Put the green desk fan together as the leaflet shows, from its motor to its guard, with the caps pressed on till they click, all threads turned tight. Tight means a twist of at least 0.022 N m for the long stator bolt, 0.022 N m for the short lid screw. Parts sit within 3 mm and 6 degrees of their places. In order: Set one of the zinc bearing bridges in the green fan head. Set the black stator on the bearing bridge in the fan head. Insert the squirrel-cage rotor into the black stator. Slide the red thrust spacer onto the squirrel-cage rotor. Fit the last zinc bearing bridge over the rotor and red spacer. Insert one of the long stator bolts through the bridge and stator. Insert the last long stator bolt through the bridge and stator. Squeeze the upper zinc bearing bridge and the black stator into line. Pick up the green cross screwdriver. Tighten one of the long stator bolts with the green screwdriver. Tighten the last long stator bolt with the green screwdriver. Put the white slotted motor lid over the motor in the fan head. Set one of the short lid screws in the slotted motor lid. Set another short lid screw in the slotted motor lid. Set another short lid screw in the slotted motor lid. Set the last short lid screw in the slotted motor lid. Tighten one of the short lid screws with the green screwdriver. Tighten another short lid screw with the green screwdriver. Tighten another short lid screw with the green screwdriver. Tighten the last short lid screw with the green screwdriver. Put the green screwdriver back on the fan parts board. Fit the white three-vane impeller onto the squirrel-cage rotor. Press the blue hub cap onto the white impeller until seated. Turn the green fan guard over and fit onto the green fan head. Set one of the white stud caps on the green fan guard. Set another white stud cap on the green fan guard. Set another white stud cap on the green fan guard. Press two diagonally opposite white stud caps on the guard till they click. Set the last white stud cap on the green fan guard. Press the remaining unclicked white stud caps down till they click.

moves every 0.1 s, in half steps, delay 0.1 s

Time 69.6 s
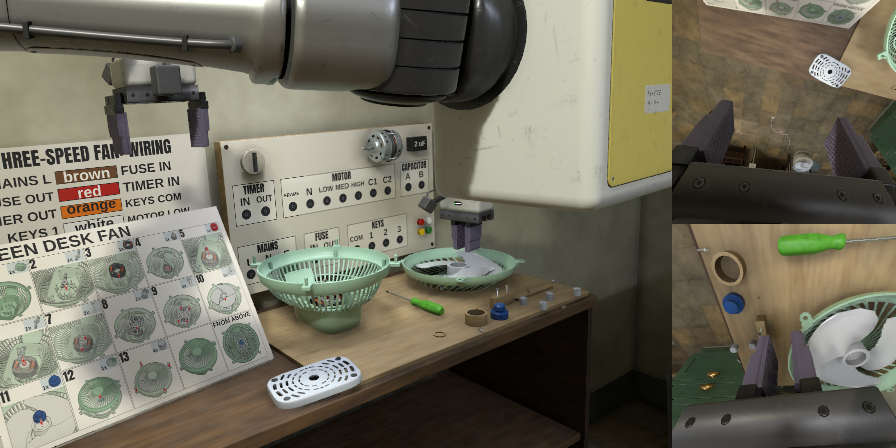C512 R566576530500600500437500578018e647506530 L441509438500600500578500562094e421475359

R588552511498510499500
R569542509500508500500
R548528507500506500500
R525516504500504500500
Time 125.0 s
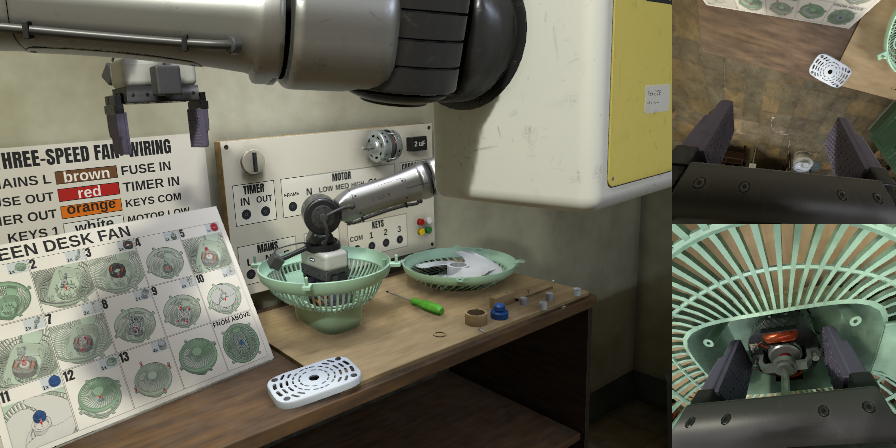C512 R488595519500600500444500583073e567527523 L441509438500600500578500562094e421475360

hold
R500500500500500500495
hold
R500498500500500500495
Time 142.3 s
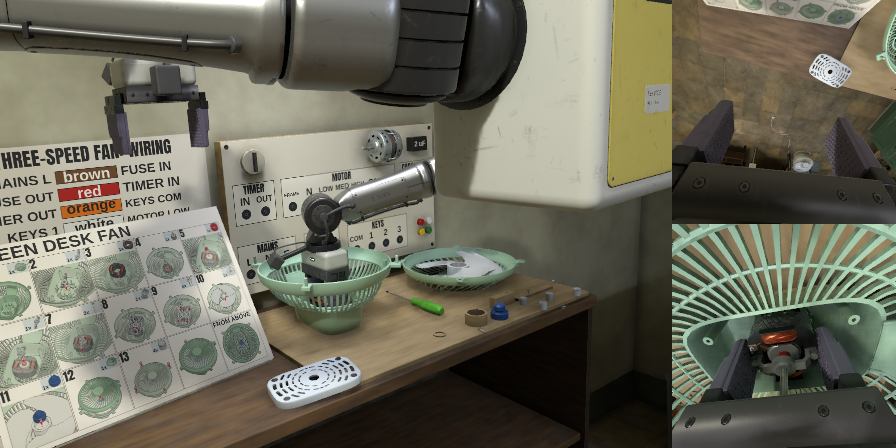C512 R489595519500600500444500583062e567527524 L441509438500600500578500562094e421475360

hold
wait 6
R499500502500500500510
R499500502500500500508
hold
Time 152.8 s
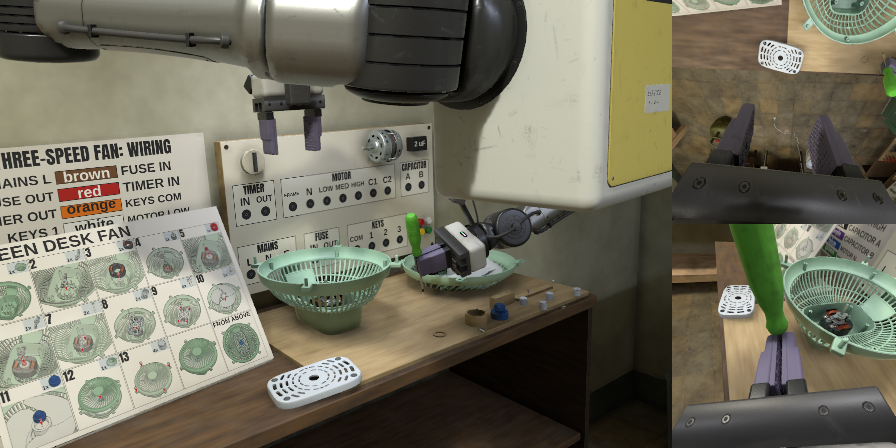C512 R530570496405520476472476593002e644524524 L486515467499600500591501542054e428470413

R453432460466502517500 L589510555501514498500
R446420468472502513500 L591510556500514500493e560496596
R456430478480502509500 L589512558500514500500e566496591
R470450486487500507500 L586510555500514500497
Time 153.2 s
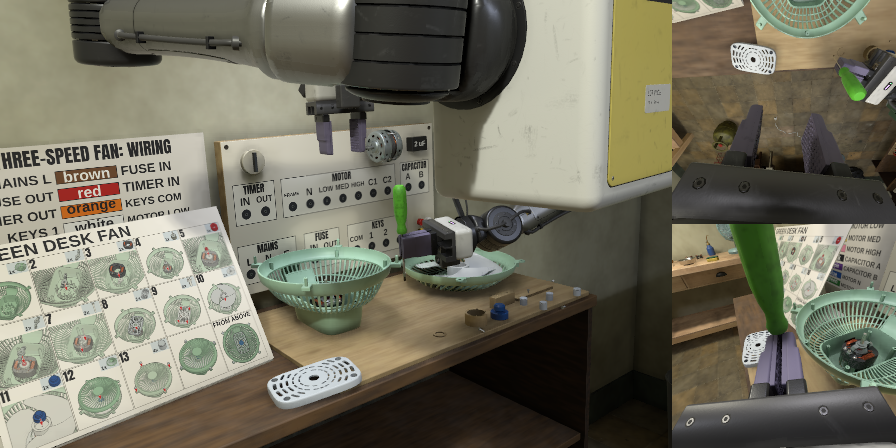C512 R521556488403503475475496597002e639531523 L505517479500600499595501532039e441470433

R485474493 L571510543501512498500
R492488497 L550506530501508498500
L525504517
L511500506
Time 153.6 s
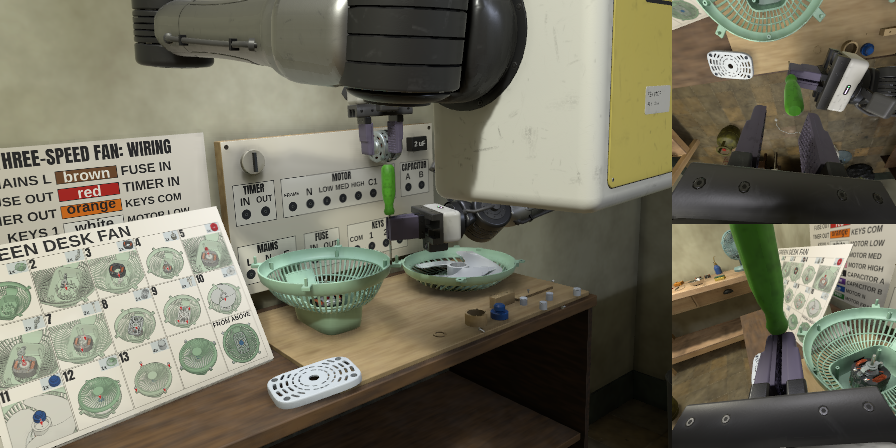C512 R518551487403500475475500597002e638532523 L518519487500600499597500525036e450471443

hold
hold
hold
L498512499502500501500
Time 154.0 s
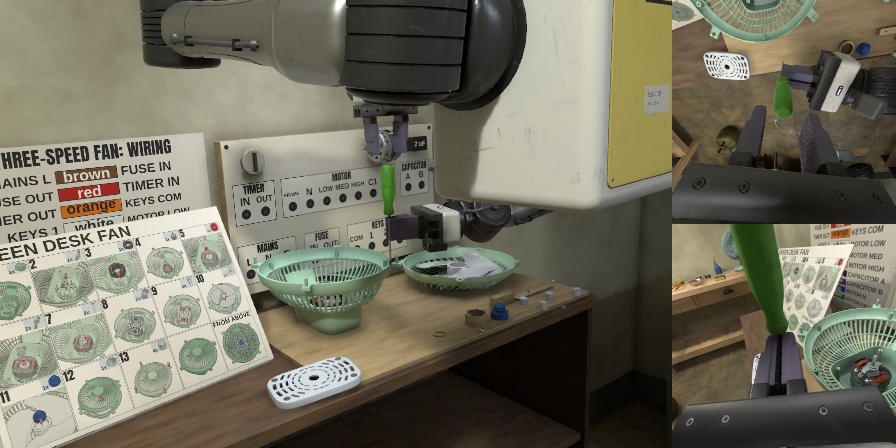C512 R518551487403500475475500597002e638532523 L519519487500600500597500525036e450471444

L497524500
L497536500
L500542500
L500550500
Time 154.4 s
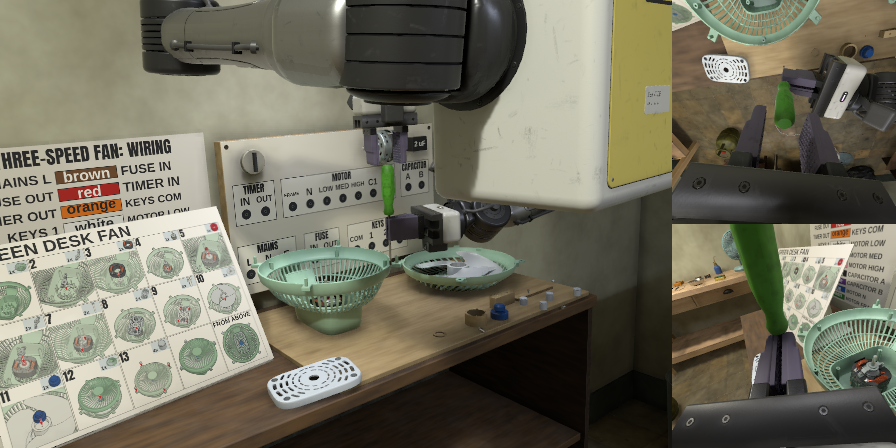C512 R518551487403500475475499597002e638532523 L518526487500600500597500525036e449475444

L501554498
L500552500
L500546500
L500532500
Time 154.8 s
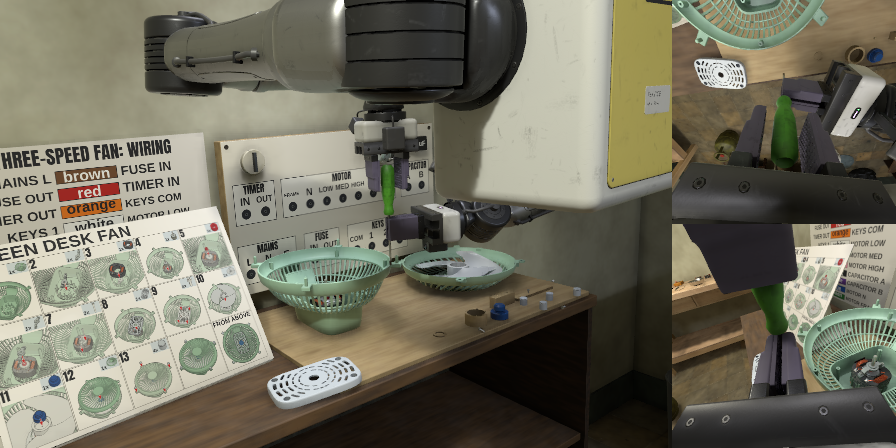C512 R518551487403500475475499597002e638532523 L518536487500600500597500525036e449481445

L500520500
hold
hold
L500500500
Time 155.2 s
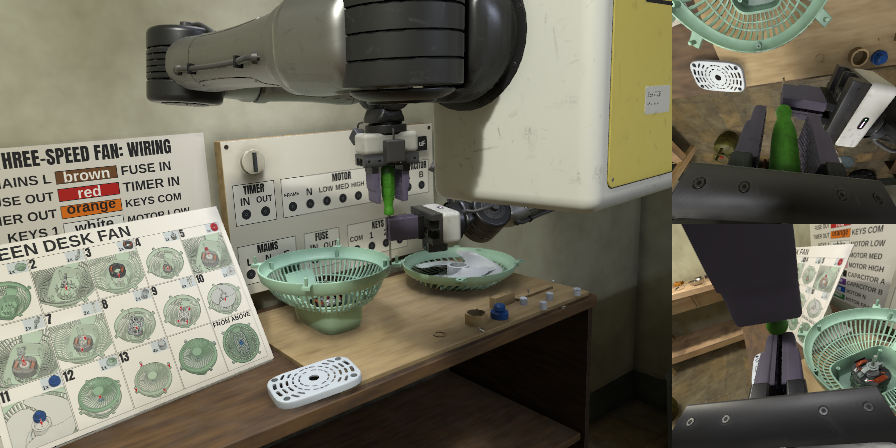C512 R518551487403500475475499597002e638532523 L519539487500600500597500525036e449483445

L500500500500500500492
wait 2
L500500500500500500492
hold
L500500500500500500492
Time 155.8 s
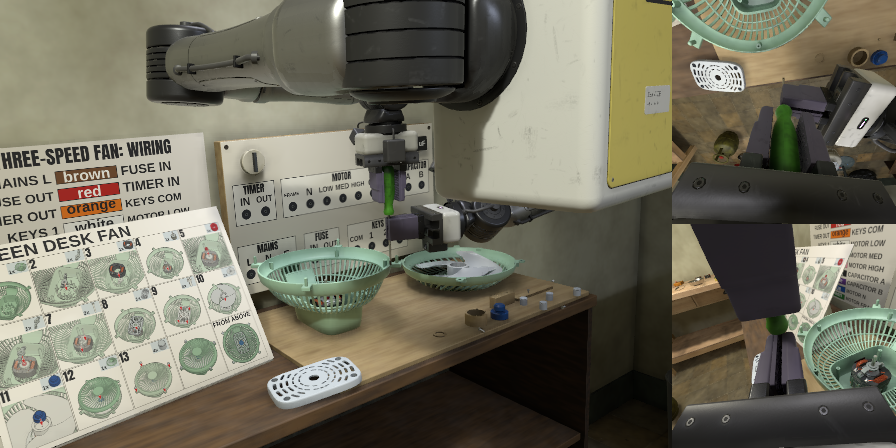C512 R518551487403500475475499597002e638532523 L519539487500600500597500525023e449483445

hold
L500500500500500500492
hold
hold
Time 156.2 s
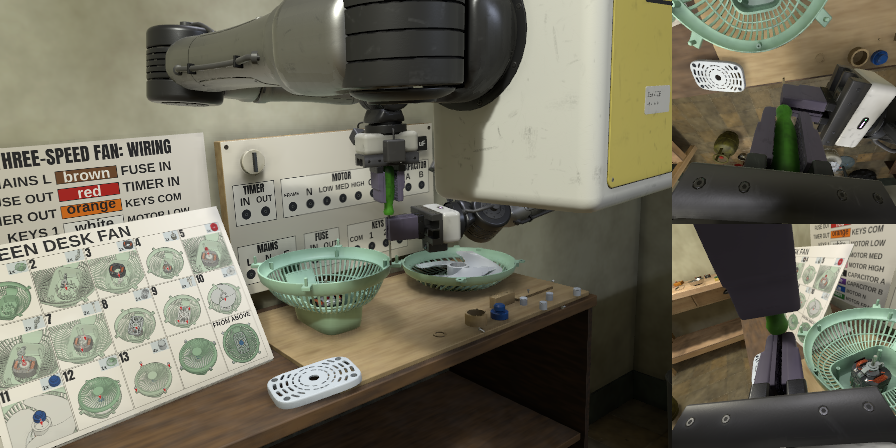C512 R518551487403500475475499597002e638532523 L519539487500600500597500525019e450483445

R500498500499500502513
hold
hold
hold
R500500500
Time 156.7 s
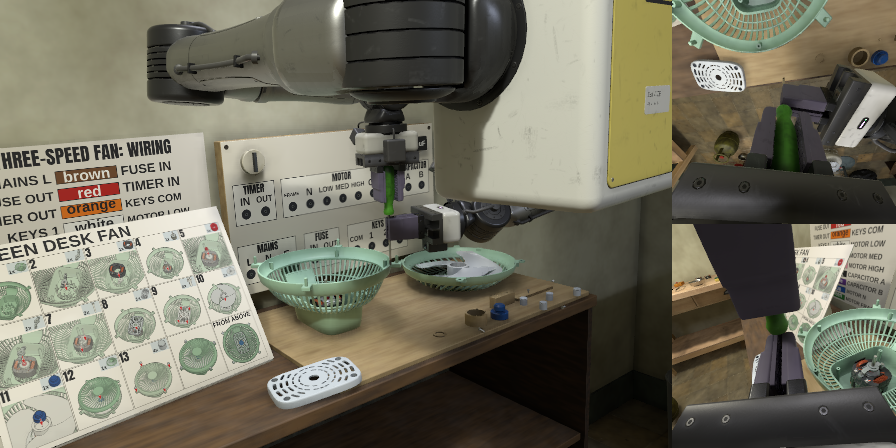C512 R518551487403500475475500597006e638532523 L519539487499600500597501525019e450483445

hold
hold
hold
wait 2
R509500502500500500507
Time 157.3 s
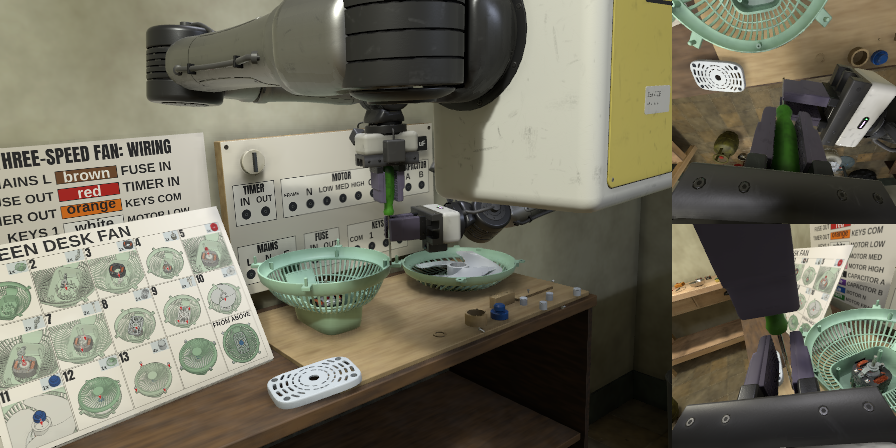C512 R518551487403499475475500597015e638532523 L519539487500600500597500525019e449483445

R523500506
R534500509500500500514
R538500510
R528498507
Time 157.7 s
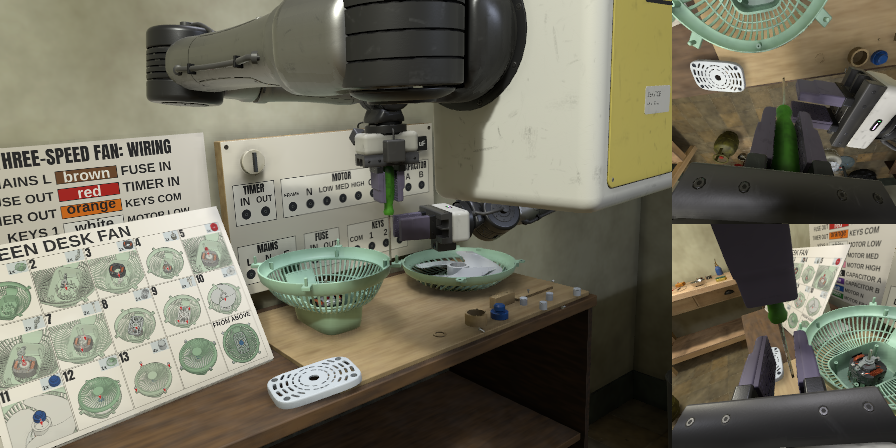C512 R524551488403499475475500597029e643527524 L519539487500600500597500525019e449483445

R513500503
hold
hold
hold
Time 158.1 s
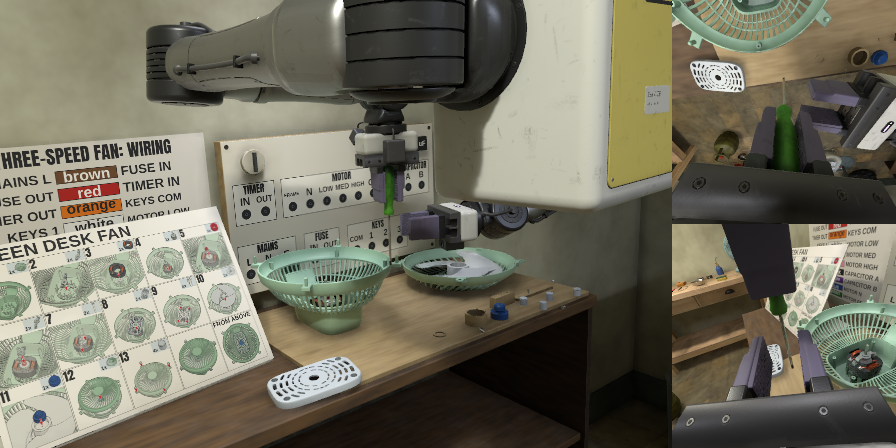C512 R525551489403499475475500597029e644525524 L519539487500600500597500525019e449483445

hold
hold
R503514515501510493500e500498500 L481500521500486500500e497492498
R508530532500520487500e524518476 L460500545500470500500
R511540541500524484500e530524468 L442498564500458500500
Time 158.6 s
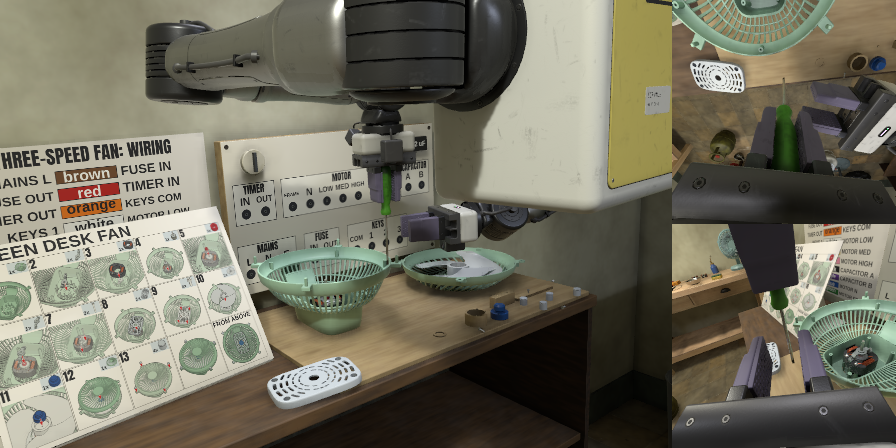C512 R526554492402504482482500598029e646526523 L515539492500600500594500535019e449482444

R512544540500526484500 L438498568500452500500
R512542543501526483500 L433500575500448500500
R512542546501526483500 L431500578503448500500
R512544546501526483500 L433506575502444501500
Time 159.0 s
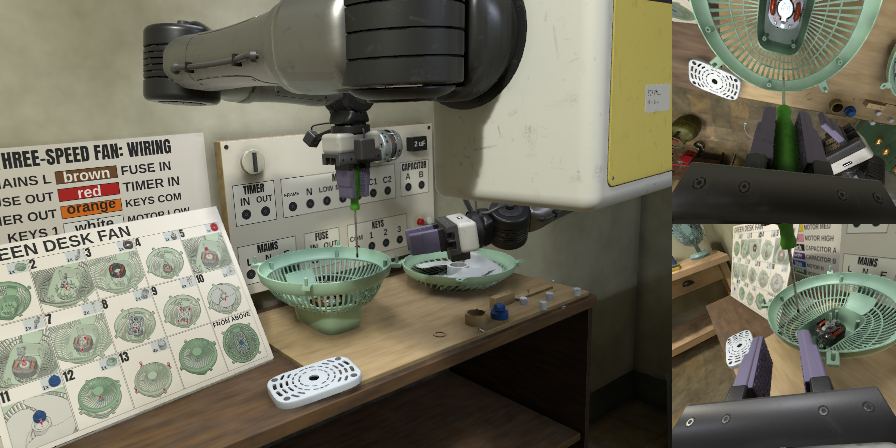C512 R528563501401515500500502600029e648527520 L501539507500600500575500566019e449483444

R512544540500526484500 L435516569500438500500
R511538537501524486500 L444542561500426500500
R511532531501522488500 L455566551502414501500e520536516
R507520521501514493500 L466572540502416501500e522536517
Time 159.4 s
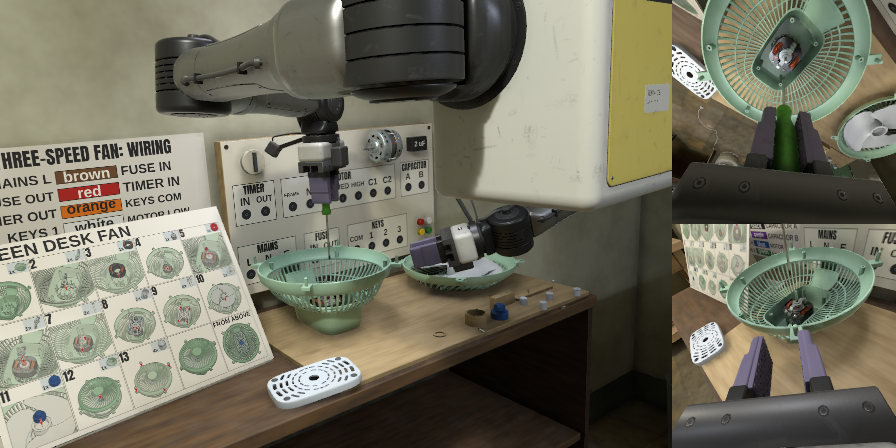C512 R531571509405525517517500598029e647527521 L489547520500600499532500595019e453489447

R504510508 L472564532502422501500e520534513
L482550519502416501500e515532510
L493538509502408501500e509522505
L498530503500412500500e506516502
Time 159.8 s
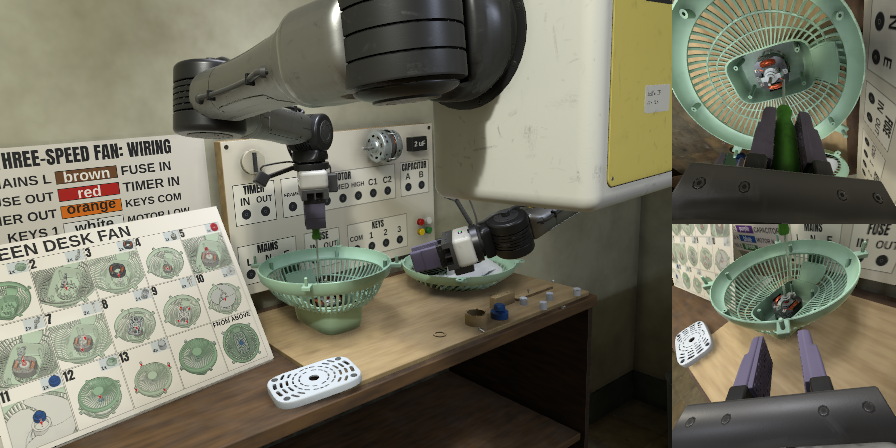C512 R531572510405526519520500598029e647527521 L485558524500600500471500596019e456495449

L500524500500426500500
L502514501500452500500
L502506501500476500500
L500502500
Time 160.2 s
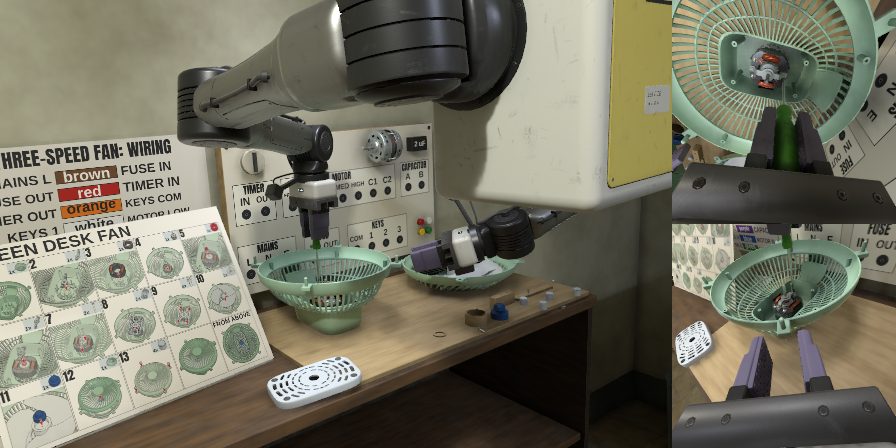C512 R531572510405526519520500598029e647527521 L485562524500600500437500578019e457497450

hold
hold
hold
R482504504
R464510507
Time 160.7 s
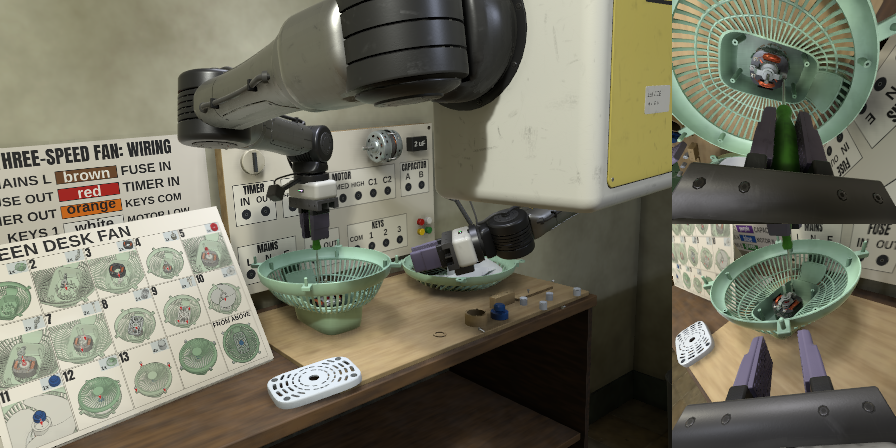C512 R531572510405526519520500598029e646528522 L485562524500600500437500578019e457498450

R454512510
R458510508
R476506504
hold
